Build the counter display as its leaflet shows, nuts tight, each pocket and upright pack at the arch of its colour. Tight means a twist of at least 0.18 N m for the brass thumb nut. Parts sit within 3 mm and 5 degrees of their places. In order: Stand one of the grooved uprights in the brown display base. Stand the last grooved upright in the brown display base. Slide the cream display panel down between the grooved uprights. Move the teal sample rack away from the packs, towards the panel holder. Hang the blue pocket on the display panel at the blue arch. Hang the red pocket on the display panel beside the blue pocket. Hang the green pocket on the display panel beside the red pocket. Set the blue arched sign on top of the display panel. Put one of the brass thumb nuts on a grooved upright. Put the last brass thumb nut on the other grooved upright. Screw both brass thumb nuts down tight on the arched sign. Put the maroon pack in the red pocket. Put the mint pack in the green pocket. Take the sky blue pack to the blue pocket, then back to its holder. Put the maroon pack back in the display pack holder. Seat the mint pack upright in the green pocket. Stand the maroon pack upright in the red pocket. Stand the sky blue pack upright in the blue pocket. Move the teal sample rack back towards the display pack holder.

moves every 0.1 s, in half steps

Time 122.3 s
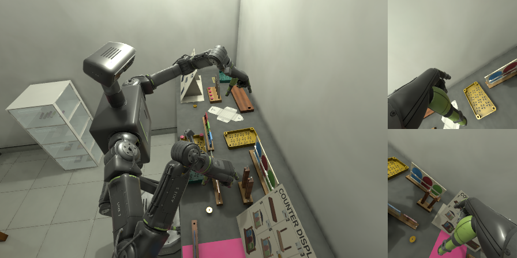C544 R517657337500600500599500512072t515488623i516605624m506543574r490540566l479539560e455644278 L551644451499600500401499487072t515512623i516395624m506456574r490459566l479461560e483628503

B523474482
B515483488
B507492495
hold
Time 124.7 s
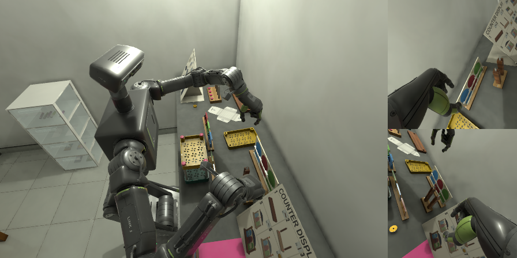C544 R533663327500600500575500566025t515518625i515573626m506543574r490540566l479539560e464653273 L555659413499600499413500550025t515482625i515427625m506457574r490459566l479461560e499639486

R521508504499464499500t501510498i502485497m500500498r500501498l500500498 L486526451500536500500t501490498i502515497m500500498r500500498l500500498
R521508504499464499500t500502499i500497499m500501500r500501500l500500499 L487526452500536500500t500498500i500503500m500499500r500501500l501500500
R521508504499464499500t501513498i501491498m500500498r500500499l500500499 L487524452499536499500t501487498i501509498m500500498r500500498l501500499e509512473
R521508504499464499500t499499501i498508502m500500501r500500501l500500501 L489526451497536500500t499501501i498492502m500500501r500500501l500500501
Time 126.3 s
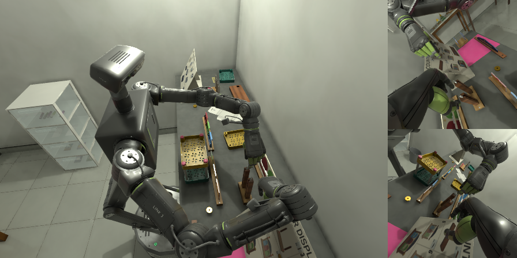C544 R551672327502600499489501599019t515523624i515570625m506544574r490540566l478539560e491654291 L548680375500600499490501599019t515477624i515429626m506456574r490460566l479461560e505650457

R497496503
hold
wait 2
R496496502
L496496504
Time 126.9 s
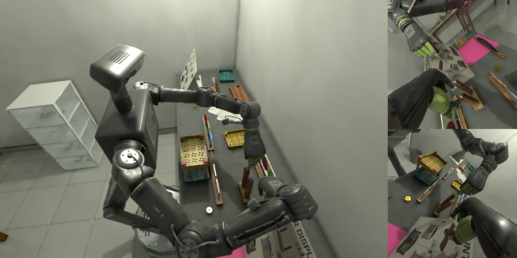C544 R551672327502600499489501599019t515523624i515570625m506544574r490540566l478539560e491653291 L548680375499600500490500599019t515477624i515429626m506456574r490460566l479461560e505650457

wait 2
R497496503
hold
L497504503
L499516501
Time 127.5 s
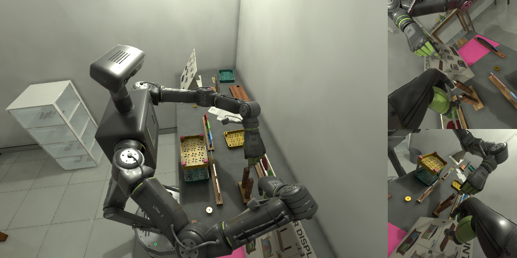C544 R551671327502600499489501599019t515523624i515570625m506544574r490540566l478539560e491653291 L548680375499600499490500599019t515477624i515429626m506456574r490460566l479461560e505650457

L499530501
L501542501
L501546501500498500500
L499540501
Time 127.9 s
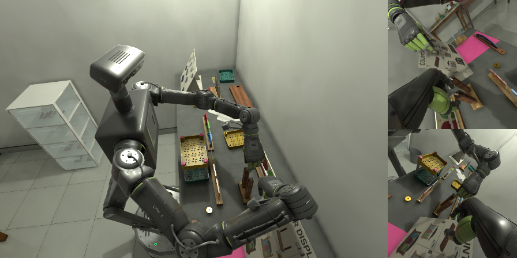C544 R551671328502600499489501599019t515523624i515570625m506544574r490540566l478539560e491653291 L548689375499600500489500599019t515477624i515429626m506456574r490460566l479461560e504655457

L499530501
L497520503
L497512503
hold
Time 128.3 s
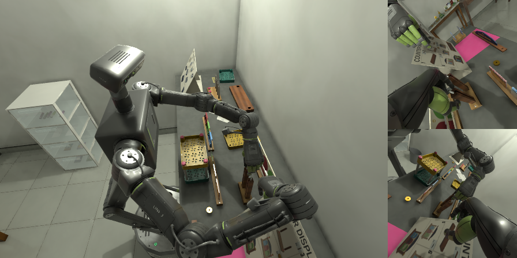C544 R551671328502600499489501599019t515523624i515570625m506544574r490540566l478539560e491653291 L549694375499600500489500599019t515477624i515429626m506456574r490460566l479461560e503657457

hold
Lt500494500i500506500
hold
Lt500494500
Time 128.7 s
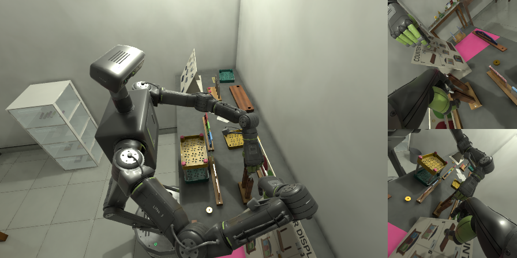C544 R551671328502600499489501599019t515523624i515570625m506544574r490540566l478539560e491653291 L549694375499600500489500599013t515473625i515433626m506456574r490460566l479461560e503658457

Lt500495500i500506500
Lt500496500i500506500
Lt500496500i500506500
Lt500497499i500503499
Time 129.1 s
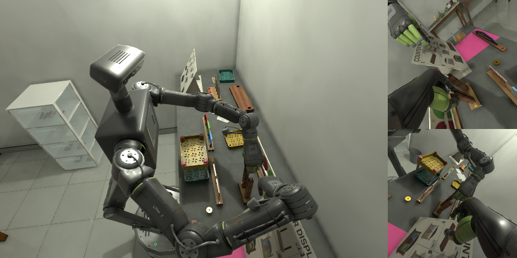C544 R551671328502600499489501599019t515523624i515570625m506544574r490540566l478539560e491653291 L549694375499600500489500599008t515470625i515438626m506456574r490460566l479461560e503658457

Lt500493498i501507498m500500499r500500498l500500499
Lt501489496i502511496m500500497r500500497l501500497
Lt501488496
Lt501487496i502513496m500500497r500500497l501499497
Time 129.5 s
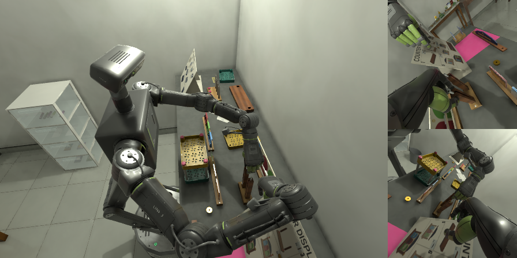C544 R551671328502600499489501599019t515523624i515570625m506544574r490540566l478539560e491653291 L549694375499600500489500599006t515469624i516439626m506456572r490460563l479461557e503658457

Lm500500497r500500497l501499497
Lm500500497
Lt501488497i502512496m500500497r500500497l500500498
Lm500500497l500500498
R496498504
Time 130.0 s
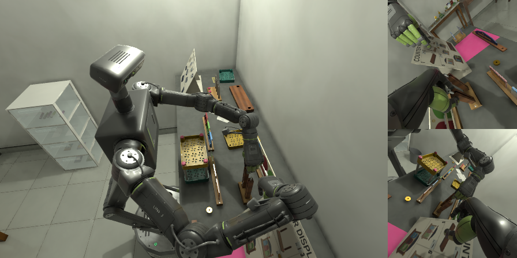C544 R551671328502600499489501599019t515523624i515570625m506544574r490540566l478539560e491653291 L549694375499600500489500599006t515469624i515439625m506456568r490460560l479460554e503658457

R496498516e500496500 L496492502m500500497r500499497l500499498
R494498530e501490499 L496486502
R491498553e507498507 L499474501
R491500574e516506518 L499462504m500499497r500499499l500499499
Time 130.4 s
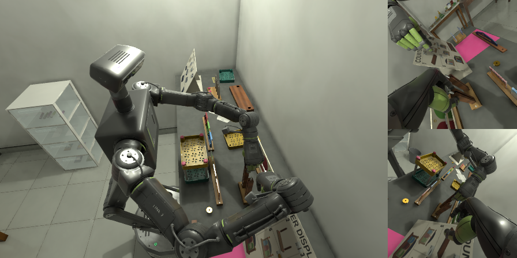C544 R551671334502600499489501599019t515523624i515570625m506544574r490540566l478539560e492653291 L549692375499600500489500599006t515469624i516439625m506456565r490459557l478459552e503656457

R489510587 L493452513500496500500
R491518588 L491448527500492500500e505474527
R491528582 L487456548500484500500r499499499e499482554
R489532572 L482464568500474500500
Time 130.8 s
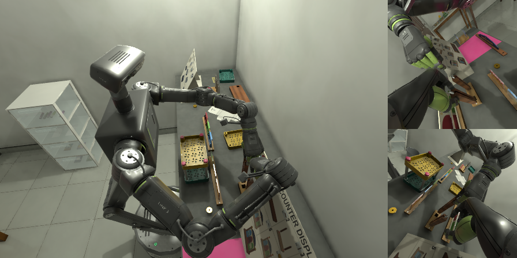C544 R549676352502600499489501599019t515523624i515570625m506544574r490540566l478539560e495656296 L547682380499600500482500598007t515469624i516439625m506455562r490458556l478458551e504652464

R491526553 L478472584500468500500
R495516534 L477476591500466500500
R496506518 L476476595500466500500
L474476594500466503500
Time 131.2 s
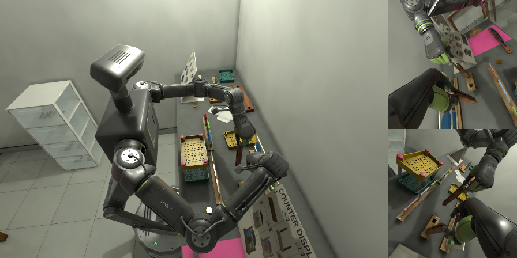C544 R548680360502600499489501599019t515523624i515570625m506544574r490540566l478539560e497659299 L543677400500600499458501591007t515469624i516439625m506455562r490458556l478458551e498652484

L475478593500466503500
L477478594501464501500
L476476595500464500500e454484575
L476476595500466500500e451482569
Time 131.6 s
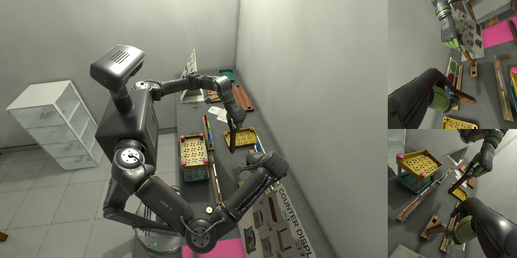C544 R548680360502600499489501599019t515523624i515570625m506544574r490540566l478539560e496659299 L538672420499600499435500576007t515469624i516439625m506455562r490458556l478458551e489650501

L477476594501466501500e449486562
L477478594501464501500e445484561
L475478593501464501500
L475476593500466500500
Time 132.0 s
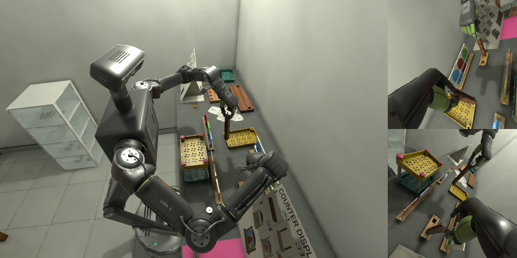C544 R548680360502600499489501599019t515523624i515570625m506544574r490540566l478539560e496659299 L533667441499600499417500556007t515469624i516439625m506455562r490458556l478458551e476647515

L477476594500466500500
L475478593501466501500
L475476593501466501500
L475476593501466501500
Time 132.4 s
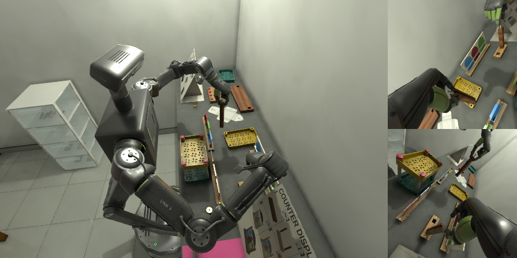C544 R548680360502600499489501599019t515523624i515570625m506544574r490540566l478539560e496659299 L528662461499600499406500533007t515469624i516439625m506455562r490458556l478458551e461643525

L478478587500466500500
L481480578500470500500
L485484560501478501500
L488488536501486501500
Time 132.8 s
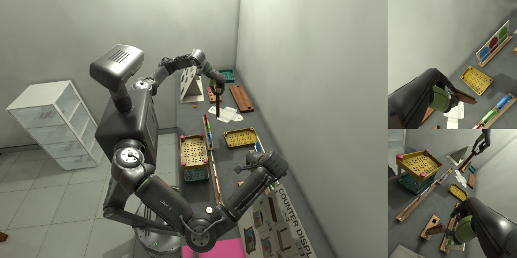C544 R548680361502600499489501599019t515523624i515570625m506544574r490540566l478539560e497659299 L523658479499600499401499510007t515469624i516439625m506455562r490458556l478458551e448640530

L493492516500492500500
Lt502487497r500499500
L499498499
hold
